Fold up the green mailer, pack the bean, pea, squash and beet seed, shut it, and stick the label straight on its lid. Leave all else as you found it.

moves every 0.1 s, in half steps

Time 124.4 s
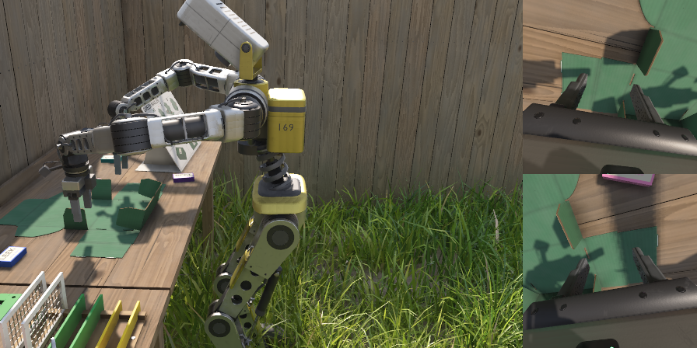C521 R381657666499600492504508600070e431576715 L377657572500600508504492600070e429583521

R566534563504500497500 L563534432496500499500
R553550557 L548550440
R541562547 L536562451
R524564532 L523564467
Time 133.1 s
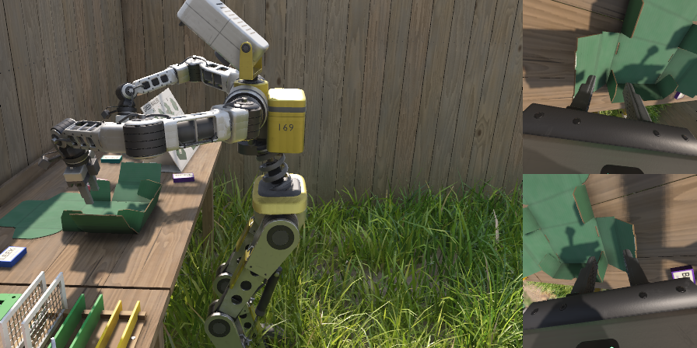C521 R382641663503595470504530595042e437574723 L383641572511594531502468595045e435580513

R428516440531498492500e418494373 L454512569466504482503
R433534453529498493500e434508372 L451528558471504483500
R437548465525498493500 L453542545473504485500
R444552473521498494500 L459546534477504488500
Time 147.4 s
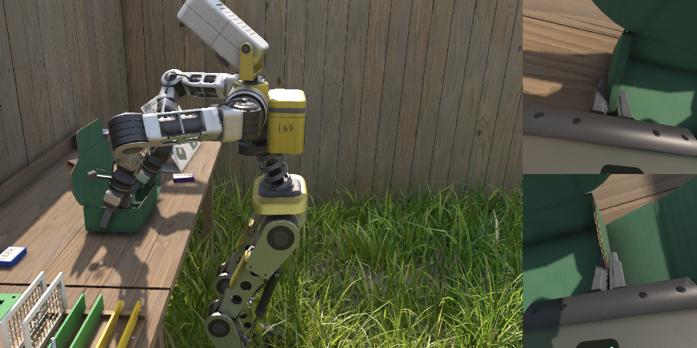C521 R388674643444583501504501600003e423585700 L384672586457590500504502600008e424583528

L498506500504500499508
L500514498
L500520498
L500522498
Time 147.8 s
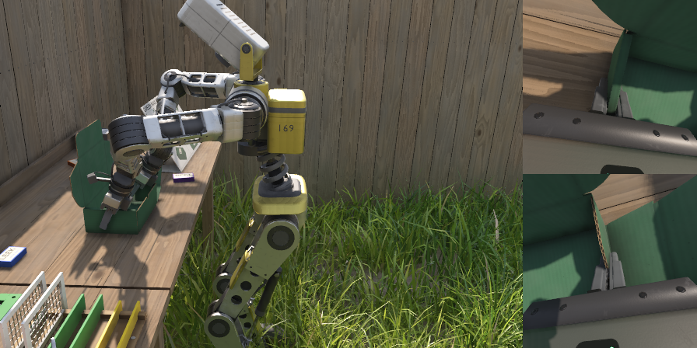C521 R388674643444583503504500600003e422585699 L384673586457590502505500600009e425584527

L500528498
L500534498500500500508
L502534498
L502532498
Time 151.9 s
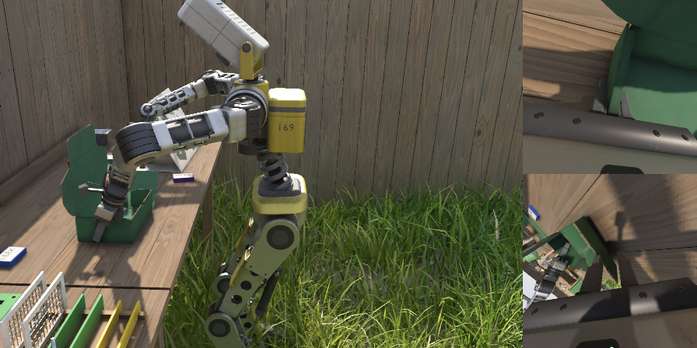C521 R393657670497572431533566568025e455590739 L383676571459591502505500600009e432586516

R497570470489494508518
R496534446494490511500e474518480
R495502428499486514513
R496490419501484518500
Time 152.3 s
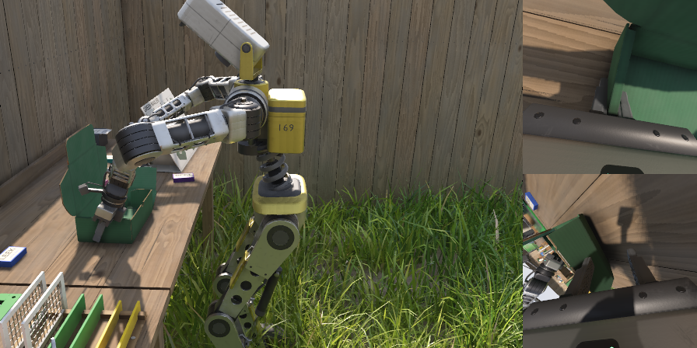C521 R393662657496569428520571568054e450595734 L383676571459591502505500600009e432586516

R498496423503484516500
R500498433502486514500
R500498441500488512500
R501500447500490510500
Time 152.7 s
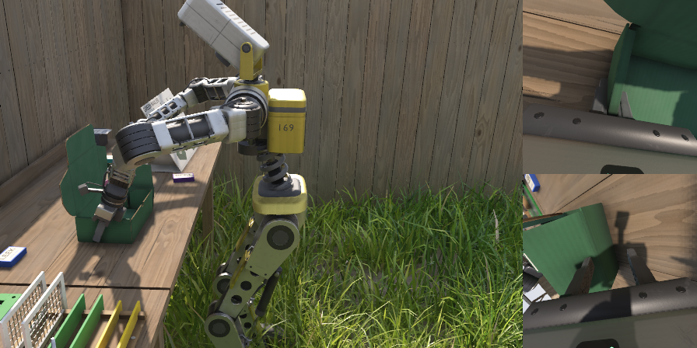C521 R392661643496569428506572569054e444596729 L383676571459591502505500600009e432586516

R499500449501494506497
R499500451506498501500
R498500454510500500500e463474466
R498498456516500499500
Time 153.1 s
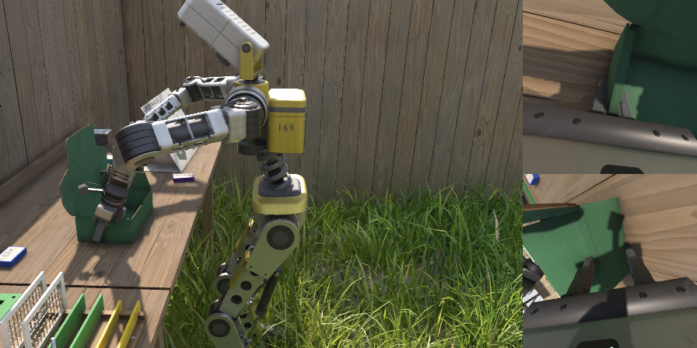C521 R392661633496573432503568573051e437594723 L383676571459591502505500600009e432586516

R496498458520500498497
R498496458524500498500
R500500457530500497500
R500506467532500498500
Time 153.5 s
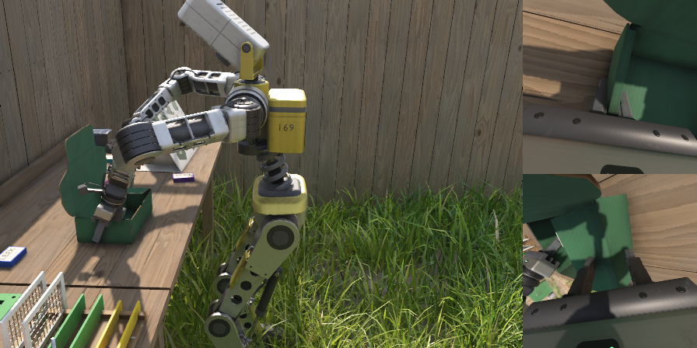C521 R392660626497585447504553585048e429584712 L383676570460591501505501600009e432586516

R498510480531500501496
R493516493526500508500
R490524500523502516495
R487530504524504522500
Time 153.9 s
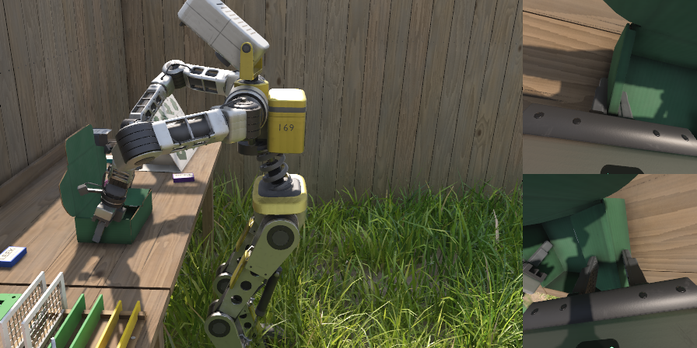C521 R391664624490593464501536593039e424576701 L383676571460592501505501600009e432586516

R485532505529504523497e485488452
R485534505533504525500e486510454
R485536505533508527500e484520446
R485534505531510527500
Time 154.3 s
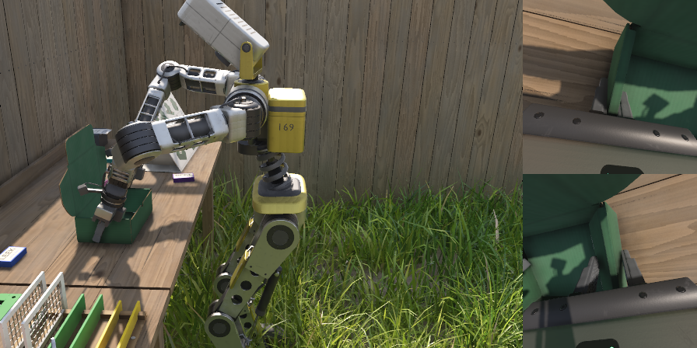C521 R388670625471595487500514599037e420576691 L383676571460592501505500600009e432585516

R485530505527510526496e490518447
R487524504520508521500e493526463
R489516506515506514491e495520474
R493504507510504508500e499502484
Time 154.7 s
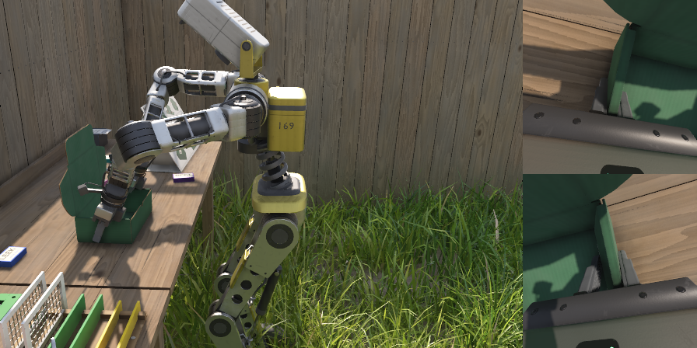C521 R386673626458591500504501600028e419579682 L383676571460592501504500600009e432585516

R497500509505502503490
R496496513502502500490
R496494513502500500490
R498492511504500499490
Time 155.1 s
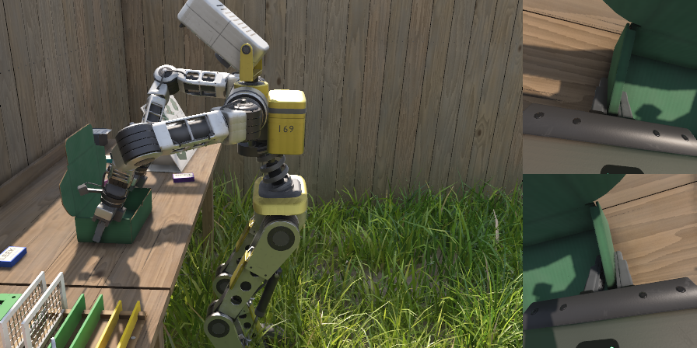C521 R386672628457590501504501600014e419578683 L383676571460592502504500600009e432586516

R497492505504500499492
R496492503502502500494
R498494498500500500495
R498496498498500500495
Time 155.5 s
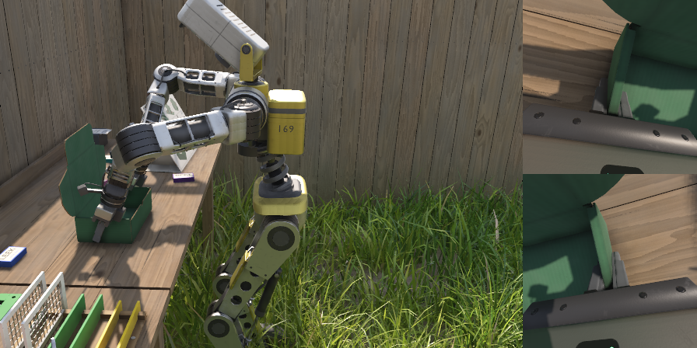C521 R386672628457590503504499600009e419578683 L383676571460592503504499600009e433586516

hold
hold
R498506498498500500508
R498516500e499520508
R500522500e498534513
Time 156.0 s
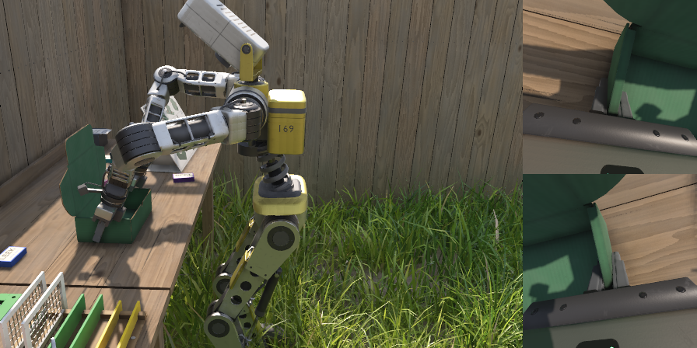C521 R386673628457590502504500600009e419579683 L383676571460592502504500600009e432586516

R500522500e499532508
R500530500
R500536500500502498508
R502536500
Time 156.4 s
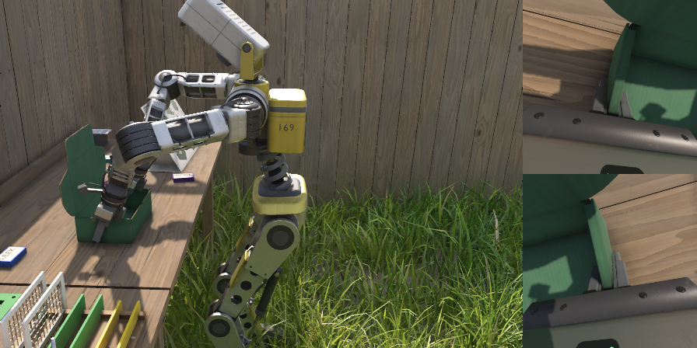C521 R385675628457590502504500600010e419583685 L383676571460592501504500600009e432586516

R502534502
R502536502
R500538500
R500538500
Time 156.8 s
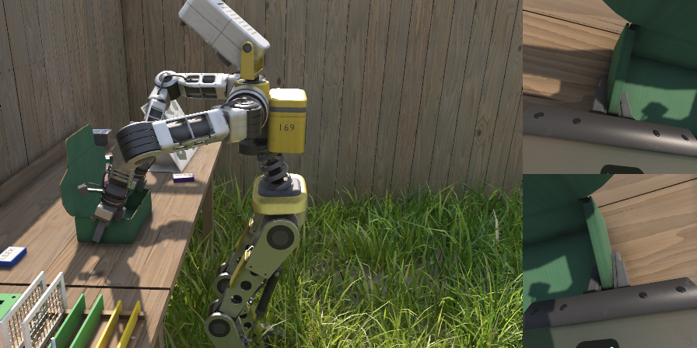C521 R386676628458591502505500600010e419584684 L383676571460592501504500600009e432586517

hold
hold
hold
R500520500 L498508500
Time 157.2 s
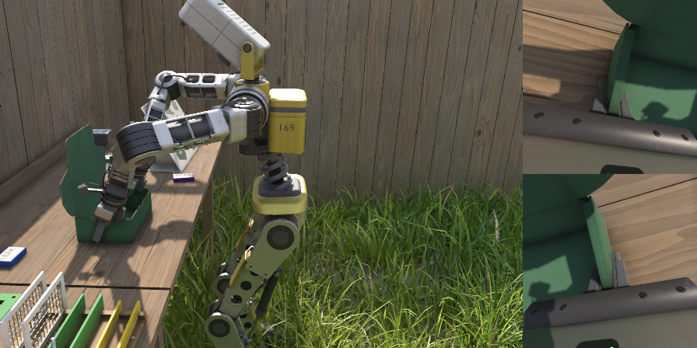C521 R386676628459591502505500600010e419584684 L383676571460592501504500600009e432586516

R498504502 L494502501
R494502509 L491500508
R487502519 L485500519
R480504536 L478502536
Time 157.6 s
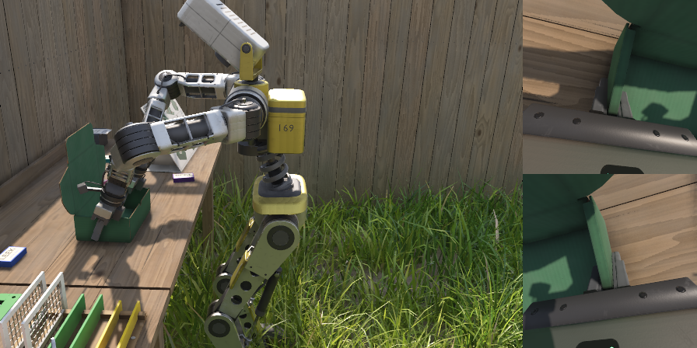C521 R384675631458591502505500600010e419583686 L381676573459591502504500600009e431586517

R470504550500498502500e505504542 L470502550e468506546
R464504561e512512553 L466502561501498504500e465506553
R461504566e514510552 L465502565e464508561
R463506564 L464504561
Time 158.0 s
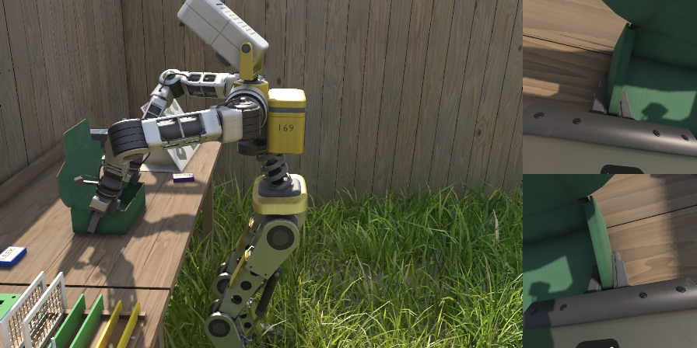C521 R376675644457590501503500600010e422584697 L374675586458591501503500600009e424587528

R468506557 L469504554
R475506543 L477504541
R481506530500500502500e507510519 L485502527
Re504510509 L492502514501500504500
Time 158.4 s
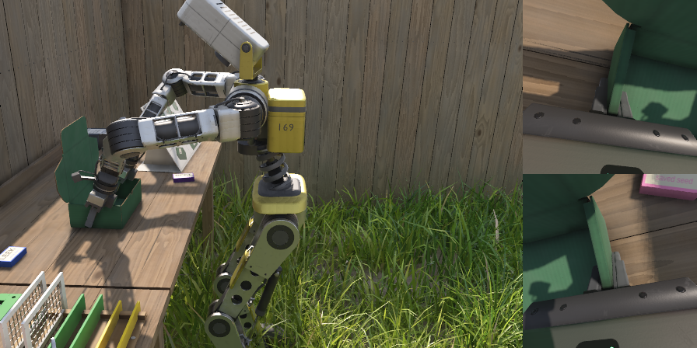C521 R372675651458591501503500600010e424584702 L370675594458591501503500600009e420589537

R497506507
hold
hold
R498504502500500502517 L498502500500500502517
R498496502 L500494500
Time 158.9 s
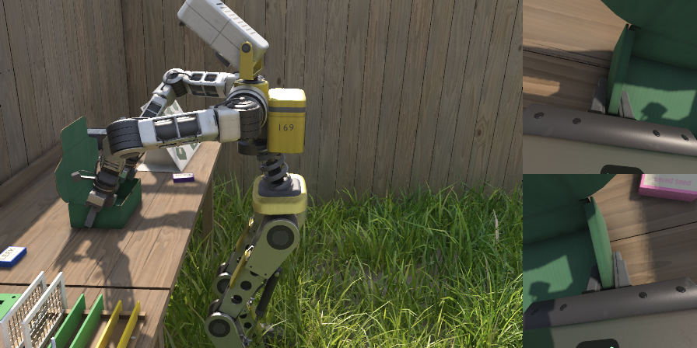C521 R372675651457590501503500600026e424584703 L370675594458591501503500600025e420589537

R506470501 L506466499
R514438499500500500500 L512432500e505456481
R518416499e506472511 L518412499e508444478
R521414502500500498504e517448525 L521408494500504498503e514444475
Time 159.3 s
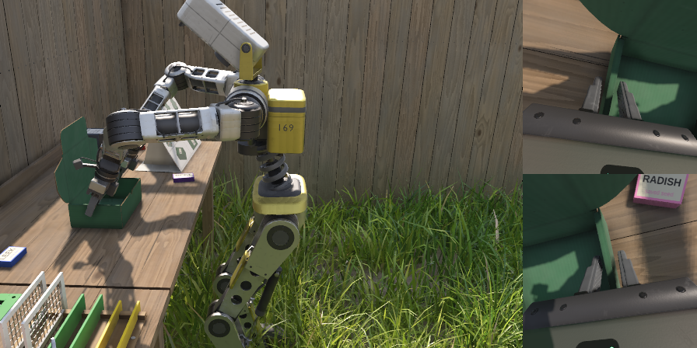C521 R374664651457590501503500600027e426578707 L373663594457590501503500600026e421581534

R536424522501496494500 L530414472498516490500
R556440541500494490508 L539422448495528483504
R574468562501490484500 L550440426493542473500
R583490576502488479508 L555454411490552467504
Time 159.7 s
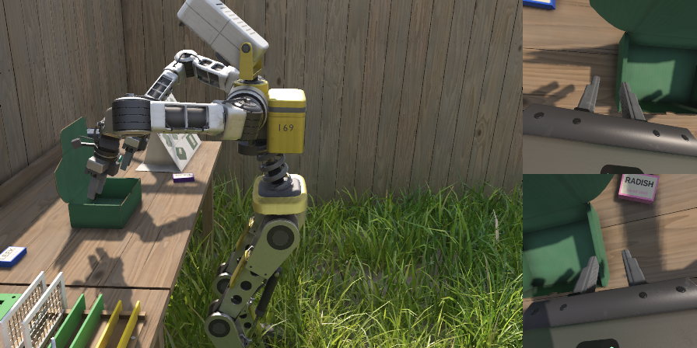C521 R383651657462592500500500600039e434568718 L379647586466594505518501598033e430571521

R586502584502488477500 L556462405488556466500
R588502584502488477508e582520585 L554464407486554468503
R589504586502486477500e590532579 L548466418485548472500
R589504586502486475508e596536570 L539472432486538476500
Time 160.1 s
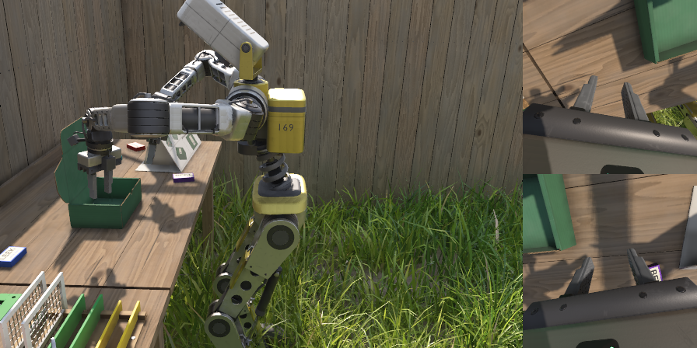C521 R404650678479598498489500599055e452571736 L392638565493600504558501581040e441568509

R589504586504488475500 L523486459491522485500
R588508584504488477505 L507498484
R576528574505488481500
R561552558503490485500
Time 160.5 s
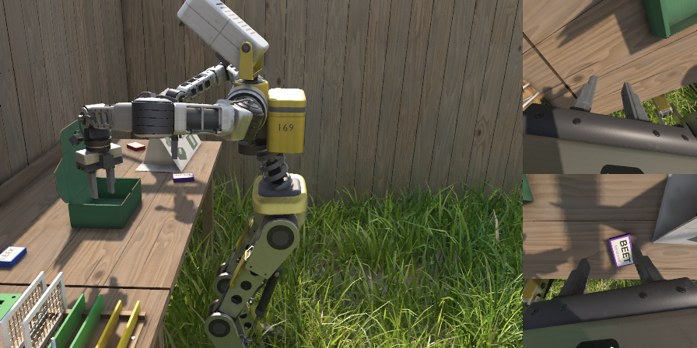C521 R422653695495600499479500598068e473578746 L395636560500600500566500575040e443568507

R537566536502496489500e524532510
R515564518503498493500e498526502
R505542507502500498500
hold
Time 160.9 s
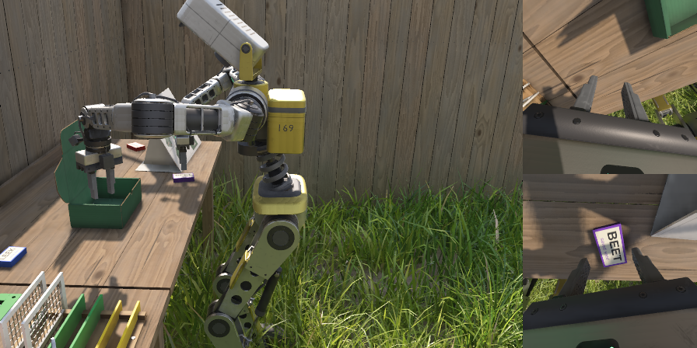C521 R428665700500600500477500597068e475583747 L395636559500600500566500575040e443568507

hold
hold
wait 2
L500500498
hold
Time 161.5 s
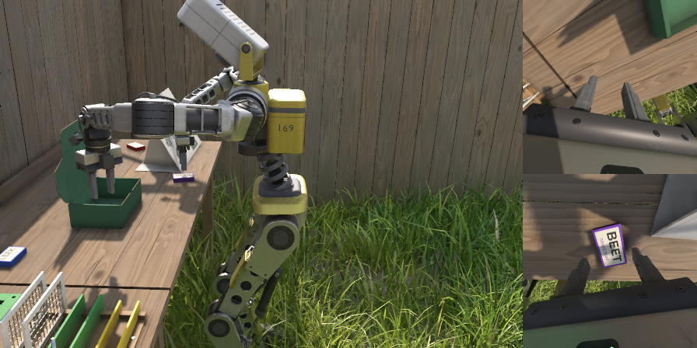C521 R428665700500600500477500597068e475583747 L395636559500600500566500575040e443568507

hold
hold
R498528500
R496556503
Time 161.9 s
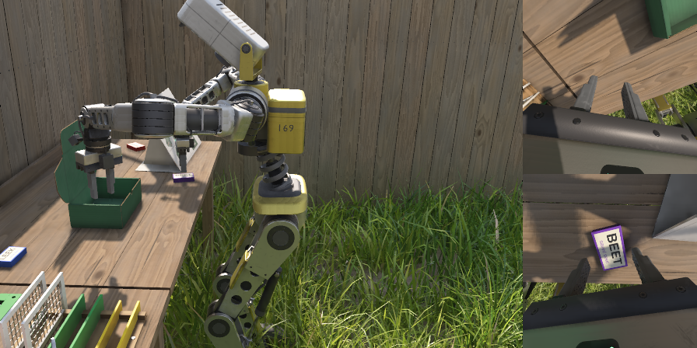C521 R427669700500600500477500597068e474583747 L395636559500600500566500575040e443568507

R498562502
R500550500
R500528500
hold
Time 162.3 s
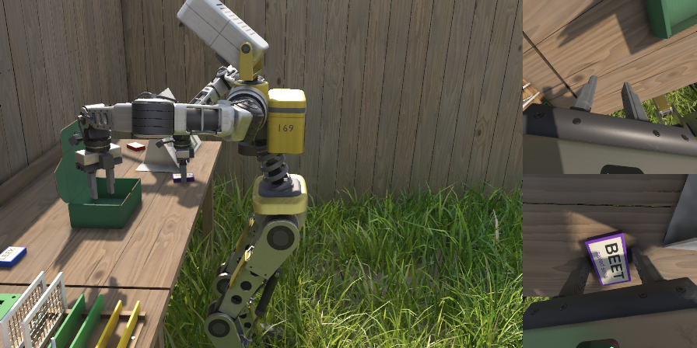C521 R427678700500600500477500597068e470586745 L395636559500600500566500575040e443568507

hold
R500500500500500500479
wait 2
R500500500500500500496
hold
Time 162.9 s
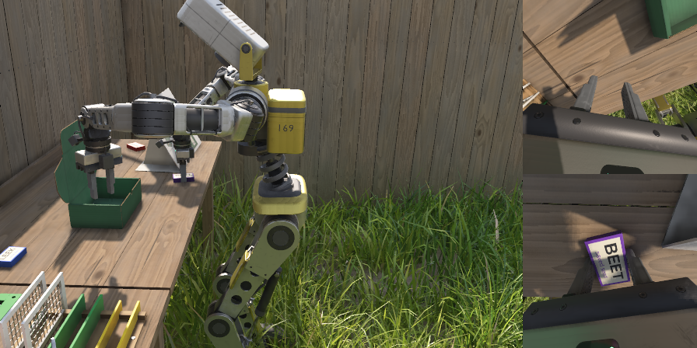C521 R427678700500600500477500597049e470586745 L395636559500600500566500575040e443568507

hold
hold
hold
R500500502
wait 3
R500462500
